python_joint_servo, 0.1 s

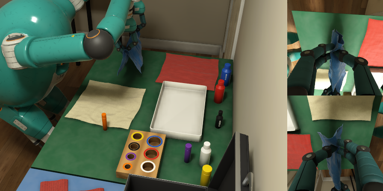R joints 134 42 -68 105 108 -99 -85, 416 19 149, 0 -1 -100, -100 0 0, 0, tips 0 -3 141, 12 8 144, -12 8 144. L joints 149 82 -94 124 -63 88 70, 413 188 149, -1 0 -100, 100 0 -1, 0, tips 0 4 142, 12 -9 145, -12 -8 144. Torso joints 298. Base. Camera 738 -1136 847, -17 77 -62, 98 21 0
right.servo_j([2.340, 0.734, -1.190, 1.828, 1.880, -1.719, -1.484])
right.gripper.move(0.000)
right.move_thumb(0.000, -0.003, 0.141)
right.move_index(0.012, 0.008, 0.144)
right.move_middle(-0.012, 0.008, 0.144)
left.servo_j([2.604, 1.439, -1.636, 2.163, -1.099, 1.529, 1.224])
left.gripper.move(0.000)
left.move_thumb(0.000, 0.004, 0.142)
left.move_index(0.012, -0.009, 0.145)
left.move_middle(-0.012, -0.008, 0.144)
torso.move(0.298)
base.move(0.000, 0.000, 0.000)

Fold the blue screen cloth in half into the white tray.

right.servo_j([2.333, 0.774, -1.180, 1.805, 1.880, -1.745, -1.543])
right.move_thumb(0.000, 0.001, 0.140)
right.move_index(0.012, -0.002, 0.139)
right.move_middle(-0.012, -0.003, 0.139)
left.servo_j([2.602, 1.374, -1.627, 2.091, -1.093, 1.536, 1.220])
left.move_thumb(0.000, -0.001, 0.140)
left.move_index(0.012, 0.002, 0.139)
left.move_middle(-0.012, 0.003, 0.139)
